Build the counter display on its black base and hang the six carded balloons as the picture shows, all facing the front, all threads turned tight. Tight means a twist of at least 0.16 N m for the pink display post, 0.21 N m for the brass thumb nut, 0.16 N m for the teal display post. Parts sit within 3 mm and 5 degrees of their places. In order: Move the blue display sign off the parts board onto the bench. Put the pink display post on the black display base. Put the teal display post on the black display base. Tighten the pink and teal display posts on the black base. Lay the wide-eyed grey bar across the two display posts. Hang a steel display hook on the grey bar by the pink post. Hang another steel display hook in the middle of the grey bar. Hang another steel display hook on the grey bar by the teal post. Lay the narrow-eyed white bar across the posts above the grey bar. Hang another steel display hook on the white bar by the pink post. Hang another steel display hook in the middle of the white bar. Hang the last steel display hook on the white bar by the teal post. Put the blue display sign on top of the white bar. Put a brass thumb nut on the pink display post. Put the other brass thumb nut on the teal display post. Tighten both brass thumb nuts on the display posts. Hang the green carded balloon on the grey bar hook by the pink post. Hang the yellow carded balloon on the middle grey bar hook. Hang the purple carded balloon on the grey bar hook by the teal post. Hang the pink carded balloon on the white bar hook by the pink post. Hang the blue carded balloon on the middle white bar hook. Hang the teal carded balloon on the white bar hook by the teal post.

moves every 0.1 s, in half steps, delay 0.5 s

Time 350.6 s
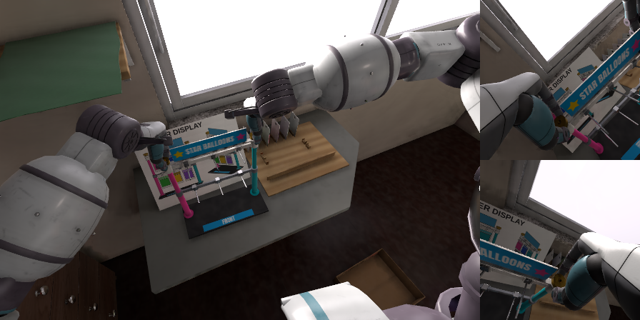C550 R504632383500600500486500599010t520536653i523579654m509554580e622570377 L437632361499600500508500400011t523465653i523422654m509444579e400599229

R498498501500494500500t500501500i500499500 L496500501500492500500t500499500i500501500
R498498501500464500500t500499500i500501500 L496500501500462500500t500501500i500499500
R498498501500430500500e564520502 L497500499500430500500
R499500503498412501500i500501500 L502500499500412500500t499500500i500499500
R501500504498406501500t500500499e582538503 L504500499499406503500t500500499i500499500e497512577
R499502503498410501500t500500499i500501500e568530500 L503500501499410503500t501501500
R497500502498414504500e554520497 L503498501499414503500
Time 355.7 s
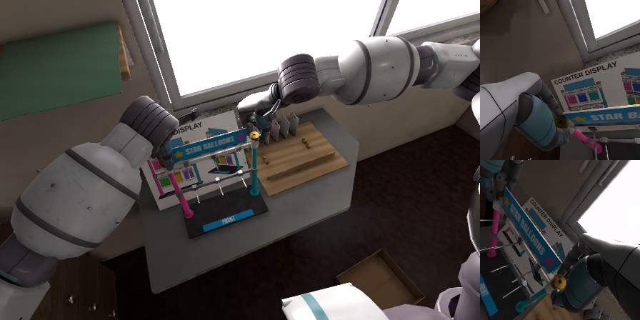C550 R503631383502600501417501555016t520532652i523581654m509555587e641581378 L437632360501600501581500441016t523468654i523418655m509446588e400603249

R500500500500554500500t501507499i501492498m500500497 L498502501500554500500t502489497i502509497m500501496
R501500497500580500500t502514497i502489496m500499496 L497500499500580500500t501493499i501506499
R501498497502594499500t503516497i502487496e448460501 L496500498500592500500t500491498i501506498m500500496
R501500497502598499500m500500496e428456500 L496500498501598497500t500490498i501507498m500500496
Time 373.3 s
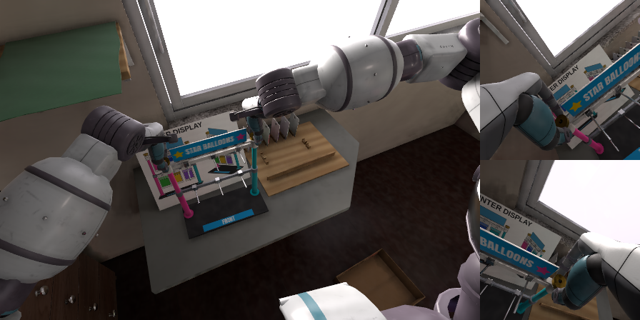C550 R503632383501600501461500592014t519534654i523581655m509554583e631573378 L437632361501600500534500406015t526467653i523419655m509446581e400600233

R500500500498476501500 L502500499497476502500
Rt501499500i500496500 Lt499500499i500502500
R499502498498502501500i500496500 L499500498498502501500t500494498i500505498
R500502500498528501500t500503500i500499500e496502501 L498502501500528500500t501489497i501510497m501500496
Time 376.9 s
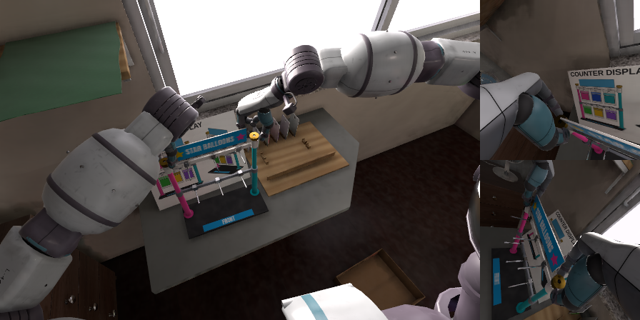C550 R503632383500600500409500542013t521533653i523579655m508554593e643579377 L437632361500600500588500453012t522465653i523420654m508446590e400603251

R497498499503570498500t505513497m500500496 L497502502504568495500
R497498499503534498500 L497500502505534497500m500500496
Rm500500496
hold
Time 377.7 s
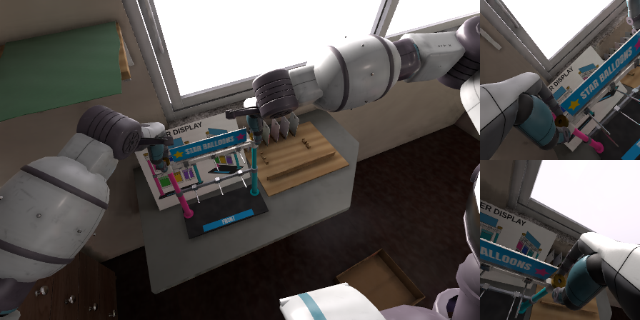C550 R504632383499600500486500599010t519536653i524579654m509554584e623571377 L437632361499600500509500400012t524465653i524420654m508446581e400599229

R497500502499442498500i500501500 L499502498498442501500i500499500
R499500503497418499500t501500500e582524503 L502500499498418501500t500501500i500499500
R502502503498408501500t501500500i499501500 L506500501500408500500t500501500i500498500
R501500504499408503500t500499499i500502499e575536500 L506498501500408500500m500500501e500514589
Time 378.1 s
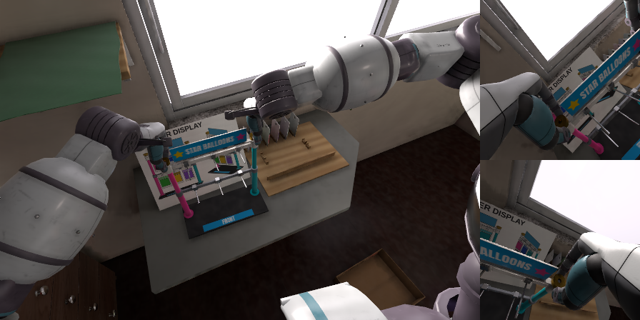C550 R504632383500600501486499599010t519536653i523579655m509553581e622570377 L437632361500600500509500400013t524466653i524420654m508445579e400599229

R499500503499412503500i500502499e559524499 L503500501499412503500t498501500i499498500m500501506
R498498501498420504500t502502500i500499500m499501510 L500498500498420504500t497498499i499500500m500500513
R498500501497444502500t502504501 L502500499498446504500t498494500i500504501m500500511
R498502501t502500501 L502500499497476502500i500504500
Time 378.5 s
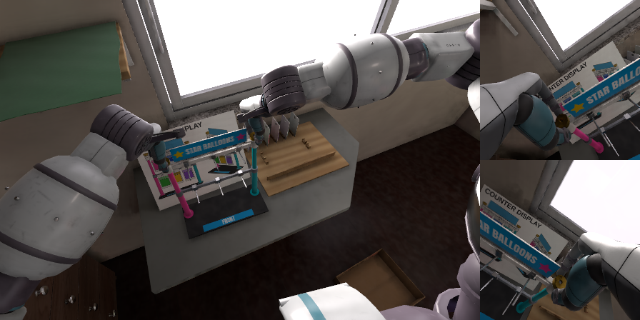C550 R503632383502600500454500589014t519533653i524581655m509554583e631572377 L436632360500600500541500409015t524467654i524419655m508445580e400600233

Rt501498500i500496500e504498499 Lt500501500i501505500
R499500498498504501500i500495500 L498500497498502501500t500498499
R500500500500528500500i500498500 L497500499500528500500t500492498i501509498m500500498
R502500499500558500500t500507499i500497499m500500499e482490502 L499500503500558500500t501485496i502513496m500501496
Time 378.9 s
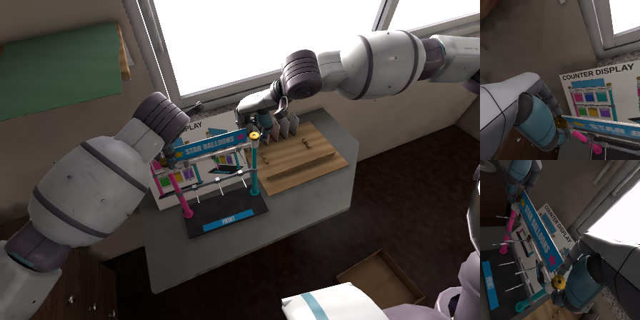C550 R503631383501600501409500541015t520533653i524582655m509553588e643579377 L437632360501600501589500454016t522467653i523417655m509446589e401603253

R502500496501578502500t501510498i501494498m501499496 L500500500500580500500t501484496i502514496
R499500496501588502500t501512498i501492498 L499500498502590499500t502484496m500500496
R500498500502594499500t502511498i502489497m500500496e428454498 L497500499502594499500m500500496
R500500500502594499500t502512497i502488496m500500496 L498500501503592498500m500500496
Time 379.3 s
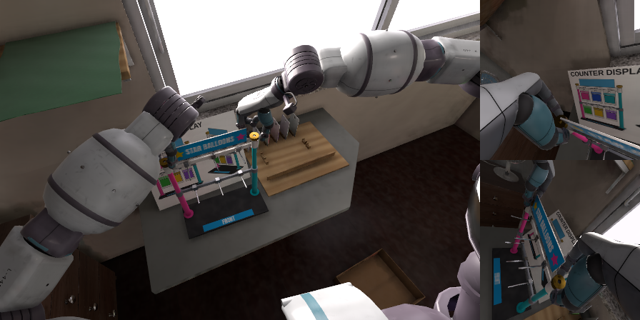C550 R503632383501600500408501539015t521531653i523579655m508554593e643578377 L437632360500600500590500457013t522466653i523420655m508446593e401603253

R499498498503584498500t503513497i502487496m500500496 L497500502502584496500m500500496
R499500498502552496500i501488496m500500496e439476495 L497500502502552496500
R500498500502520496500m500500496 L498500501503520498500m500500496
Rm500500496
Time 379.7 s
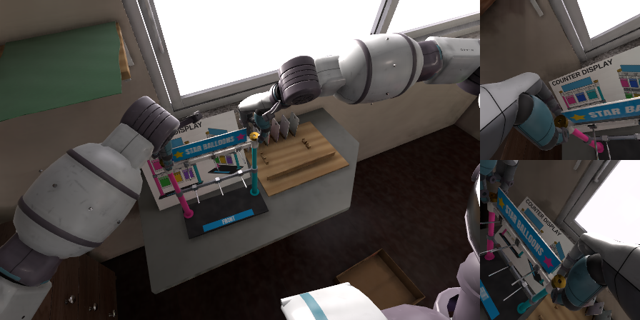C550 R503632383499600499442500581011t521535653i524578655m509554589e634574378 L437632361499600499553500415011t521465653i524421655m509446588e400601236

Lt500485496m500500497
Rt502509498i501492498m500500498 L498500501t500489498i501509498
Rt500503499i500498499m500500501 Lt500497499i500503499m500500501
R500500500500492500500t499500500i500501500m500500502 L498500501500490500500t501500500i500499500
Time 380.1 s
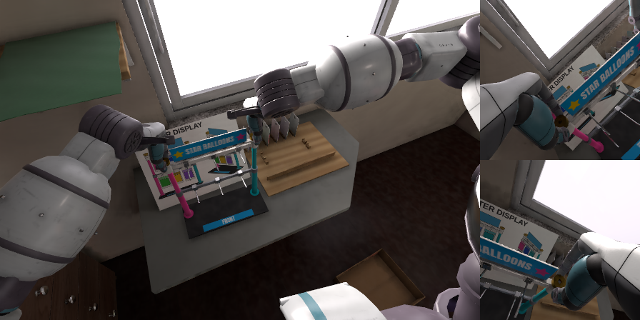C550 R504632383499600500486500599011t520535653i524578654m509554585e623569377 L437632361499600499509499400011t522465653i524422655m509446583e400599229

R500500500500460500500t500499500 L498500501500460500500t500501500
R498500501500428500500t500499500e570522503 L500500500499430498500i500499500
R501500502498412501500t500499500i500501500 L504500499500412500500t500501500i500499500
R502500503498408501500t500498500i500501500 L504498499499406503500t500503500i499497500e497514582
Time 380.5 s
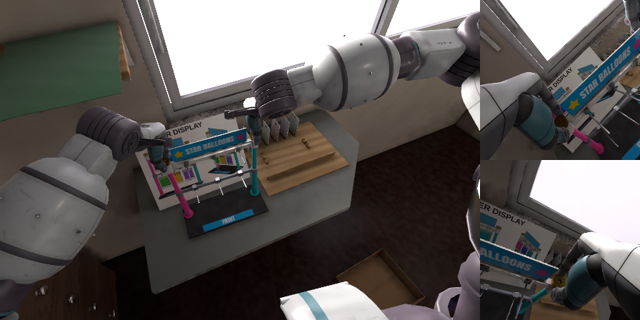C550 R504632383500600500486500599011t521535653i523578654m509554581e622569377 L437632361499600500509500400011t522465653i524422655m509446580e400599228

R501500502498410501500e568530500 L503500501499410503500i500497500
R498500501497414502500e549520498 L503498501497416502500t501502500
R496498501498430504500t501504500i500501500m500500510 L502500499497430502500t499495500i500504500m500499511
R498504501498462504500t501506500 L502502499497460502500t499493500i500505500
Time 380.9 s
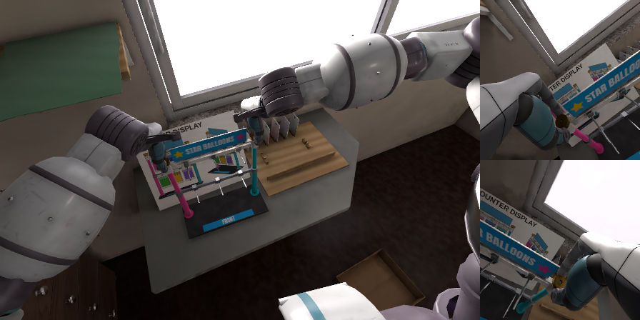C550 R503632383501600501454500589014t521533653i523580655m509554583e633572377 L437632361501600500541500409014t522467653i523420655m509446582e400601235

L500498500i500506500m500499509
Rt500502500i500498500 Lt500499500i500501500
R499500498500512500500t500506498i501493498m500500498e497512502 L499500498498514501500t501494498i501506498m499500500
R500502500499544498500t501511497i502488497m500499496e486528507 L498502501498544501500t502489497i502511497m500500496
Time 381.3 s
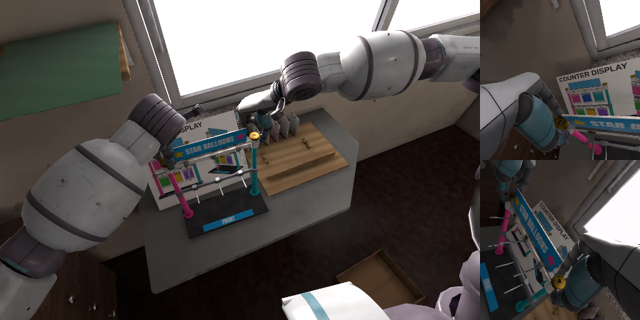C550 R503631383502600501411501546016t521531653i523582655m509554583e643577377 L437632360501600501586500449018t522469653i523417655m509446582e400603252

R500502500499574498500t501512496 L498502501500574500500t501485496i502515496
R501500497500590500500t501513497i501489498m500500496 L497500499502590499500m500500496
R499498496503596501500t502512497m500500496 L497500499502596499500t501485496m500500496
R499500498502596499500i501489497m500500496 L497502499502596499500m500500496
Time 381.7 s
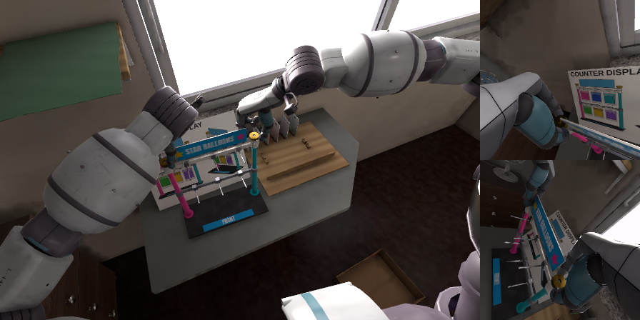C550 R503631383500600501407500537013t522534654i523582655m509554593e644580377 L437632360500600501591500458013t521466654i523420655m509445593e401603254

R500500500503592498500t504513497m500500496e408468499 L497500502502592496500m500500496
R500500500502564496500 L497500502504564495500
R500500500502530496500m500500496 Lm500500496
R501500502 L498500501502506499500
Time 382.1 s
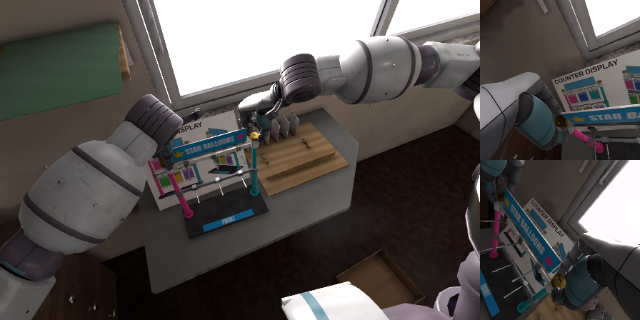C550 R504632383500600499437500578010t520536653i524579654m509554588e635579378 L437632361499600499559500419011t522465653i523422655m509445588e400601238

Rm500501497
Lt498485496i502513496m500499497
Rt503511498i501491498 Lt499488497i502511497
Rt501505499i500496499 Lt500495499i501505499m500500499
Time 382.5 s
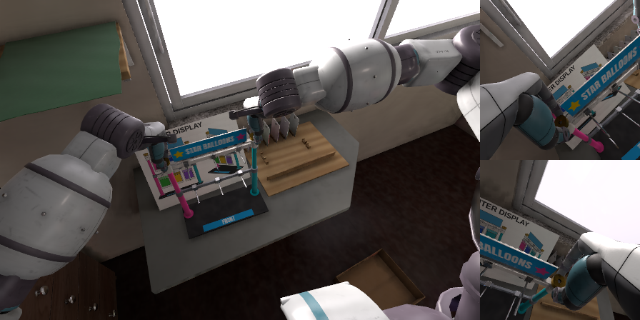C550 R504632383499600500485500599010t520536653i524579654m509554583e623575378 L437632361499600500509500400011t523465653i523422655m509445584e400599229

R498500501500496500500t500499500i500501500m500499501 L498500501500498500500t500501500i500499500m500501502
R498500501500466500500e532506500 L498500501500476500500
R498500501500430500500i500501500 L499500498500448500500
R501500502498408501500t501500500i500501500e588530501 L502500499500430500500t499500500i500499500
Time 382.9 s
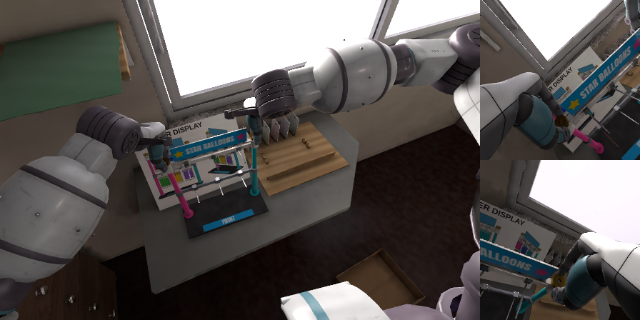C550 R504632383500600500486500599010t520536653i524579654m509555580e622575378 L437632361499600500509500400011t523465653i523422655m509444580e400599229

R502498503498402501500t500499500i500501500 L504496499500428500500t498498500i500502500m500500511
R499500503498406501500e572522495 L503500501501448502500t500492498i501508498m500500510e499502544
R498502501498412504500e553520496 Lt501486497i501513497m500500504
R496498501498430504500t501504500i500499500m499501512 L500500500498496501500t502483496i502515496m500500496
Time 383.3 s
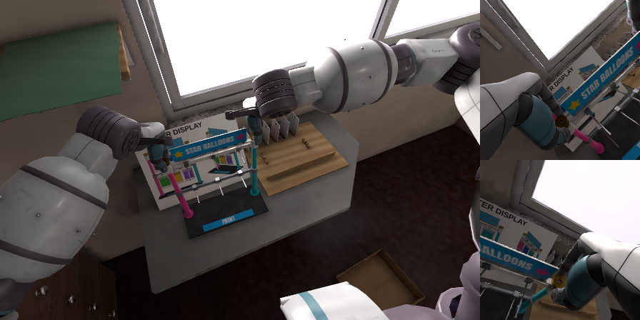C550 R503632383501600501471500596013t520534653i524580654m509554581e628577379 L436632361500600500520500402014t523467654i524421655m509445581e400600231

R497500499498462504500t501505500i500497500 Lt503483496i502513496m500500496
Rt501502500 Lm500500496
Rt501500500i500497501 Lm500500496
R500502500500516500500t501506499i500498500e494508502
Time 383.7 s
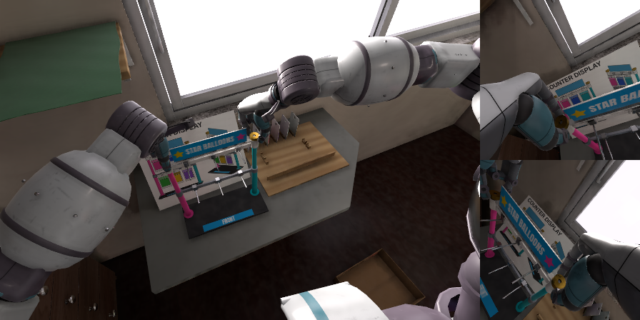C550 R503632383502600501418501558014t520533653i523582654m509554581e641581378 L437632361500600501558501418013t521467653i524421655m509446590e400601237

R500502500499548498500t501512497i501493498m500500496 Lm500500496
R502502499500576500500t501517496i502488496
R502500499500592500500
R502500499502598499500t503515496i501488496m500500496e431458501 Lt503484496m500499498
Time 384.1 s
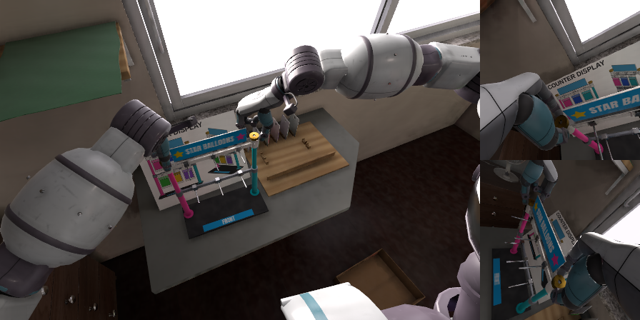C550 R503631383500600501407500536014t521533654i523580655m508554592e643583378 L437632361500600500558500418012t521466653i523422655m509445585e400601238

R500500500502600499500t505514497
R500498500503592498500m501500496e408464497
R500498500503558498500m501500496
hold
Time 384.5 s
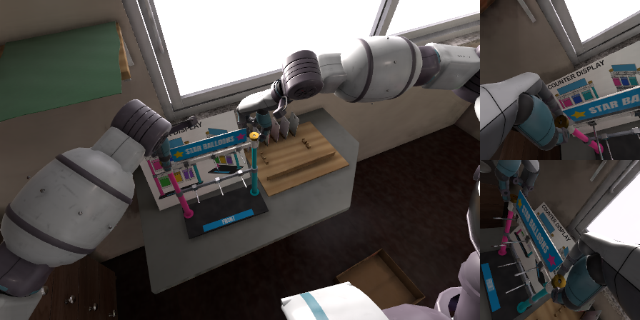C550 R503632383500600500426500568010t519536653i524579654m508555589e638581378 L437632361500600500558500418012t521466653i523422655m509445581e400601238

Rt508515497m500500496
hold
R500498500502502499500t509515496i501489497m500500497
Rt509514497
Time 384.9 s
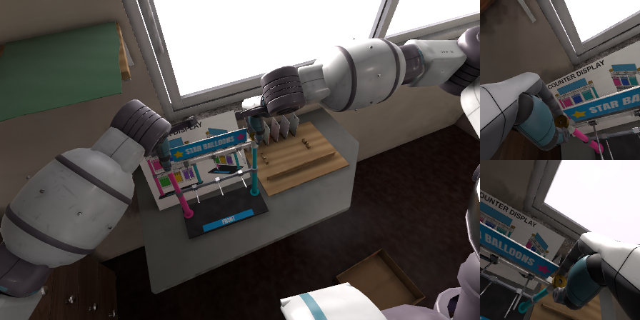C550 R503632383499600499482501598010t517536653i524578654m509555585e623575378 L437632361500600500558500418012t522466653i523422655m509444579e400601238

Rt504507499i500495499
R501500502500500500500t500499500i500499500m500500501
R501500502500476500500i500501500
R498500501499438498500t500499500e560516503
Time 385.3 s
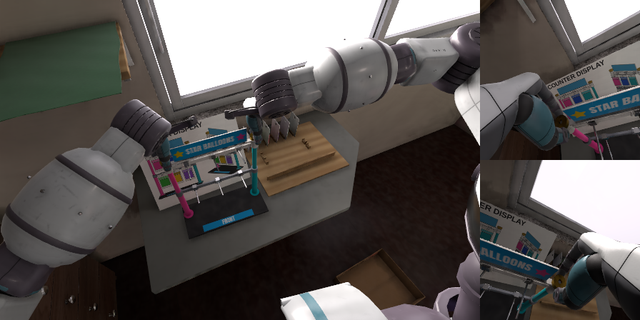C550 R504632383500600500485500599010t517536653i524578654m509555581e623574378 L437632361500600500558500418012t522466653i523422655m509444579e400601238

R498500501497410499500i500501500 Lt504484496
R501500502498402501500t500499500i500501500e585538501
R501502502499404503500t500498500i500502500e575528497
R498500501498410504500i500502499e560520496
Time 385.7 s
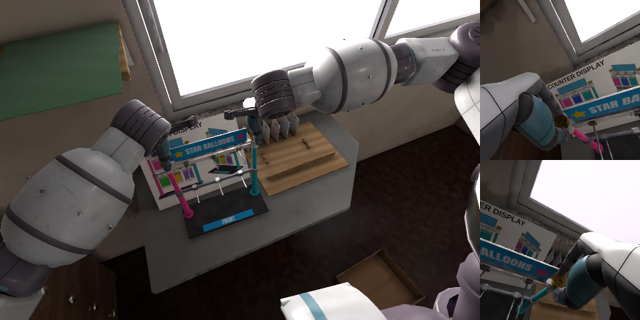C550 R503632383500600501484499599012t516535653i523579654m509555580e624575378 L437632361500600500558500418012t522466653i523422655m509444579e400601238

R497500502498424504500t505505500i500501500m499500512
R498498504498456504500t505507500i499502501
Rt504507500i499503501
Rt502504499i500499500m500500503
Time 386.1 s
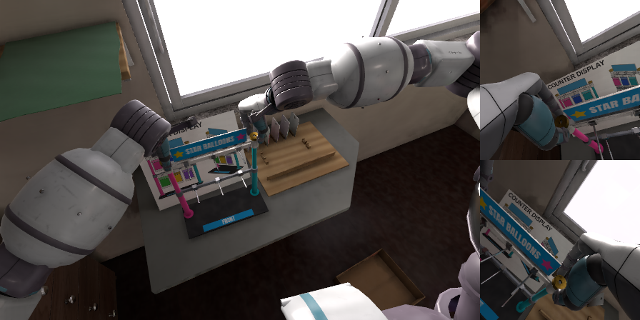C550 R503632383502600501431501572015t516533653i523581655m509555581e639580378 L437632361500600500558500418012t522466653i523422655m509444579e400601238

R499502498498512501500t502508497i501494498m500500498
R499502498499542498500t502513496i501488497m500500496e487494502
R499502498500570500500t502515496i501489497m500500496
R499502498500588500500i501491498m500500496
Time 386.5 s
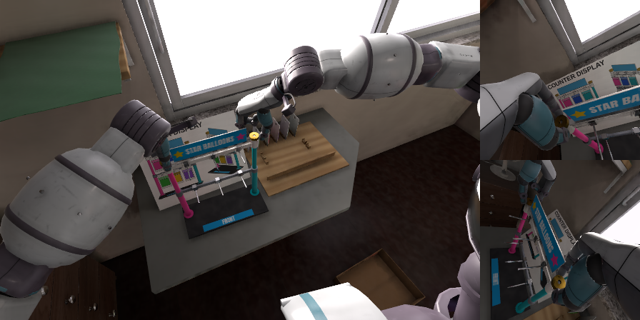C550 R503631383500600501407500536015t520534654i523584655m508554591e643583378 L437632361500600500558500418012t522466653i523422655m509444579e400601238

R499500498500596500500t505513497m500500496e431458501
R499500498502600499500t507513497m500500496
R498500497503598498500t508512497m500500496e401460497
R495500496503566498500t510512498m500500496
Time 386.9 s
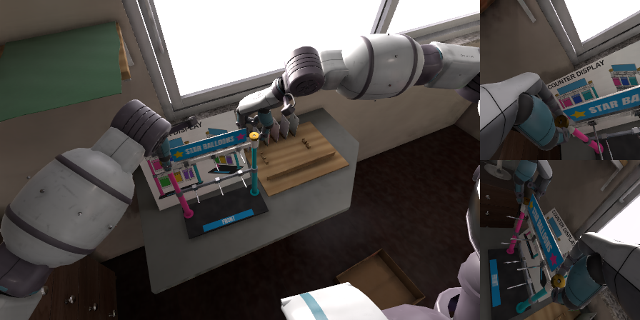C550 R503632383501600500415501553010t519537652i523580654m508555589e641582378 L437632361500600500558500418012t522466653i523422655m509444579e400601238

R492498496503528498500t512511498m500500496
R493498497502506499500t510510498m500500497
Rm500501497
Rt508507499i501494499m500501499 Lt504487497i501511497
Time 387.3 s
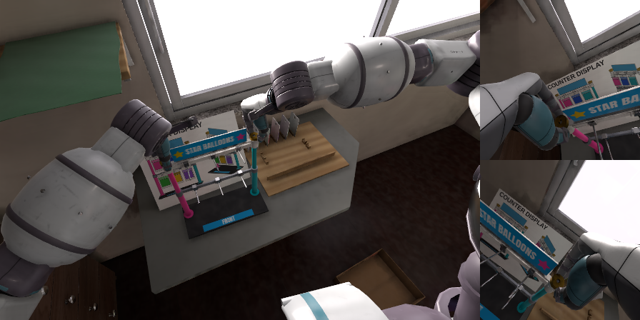C550 R504632384499600499466501594007t514539652i524578653m508555585e627575378 L437632361500600500558500418012t522466653i523422655m509444579e400601238

Rt503502500i500498500 Lt502495499i501504499
R491500497500496500500t500499500i500501500m500499502 L500500500500496500500t500501500i500499500
R492500498500474500500 L500500500500472500500
R492500498500446500500t502499500e547514502 L502500499500446500500t500501500i500499500
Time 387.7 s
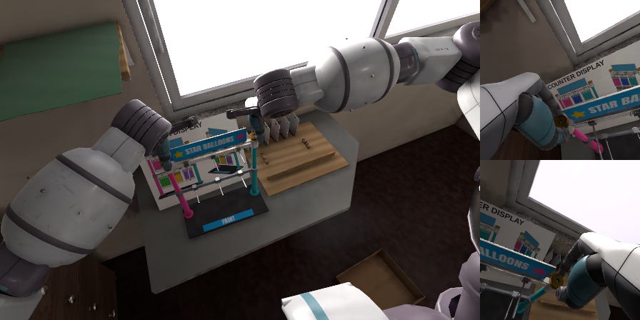C550 R505632383500600500486500599005t513541651i524578653m509555580e623574378 L437632361500600500558500418012t522466653i523421655m509444579e400601238

R496500501498430501500t503499500i500500499 L502500499500430500500t500501500
R499500503498430501500t512500502i500502501m500500512 L503498501498428501500t500499500m500501514
R501500502498454501500t511507500i500498500m500500510e546518500 L502500499497450502500t500494499i501505499m500501513
R498500501499480503500t509512498i501491498m500500504 L500500500t500488497i501511497m500500507
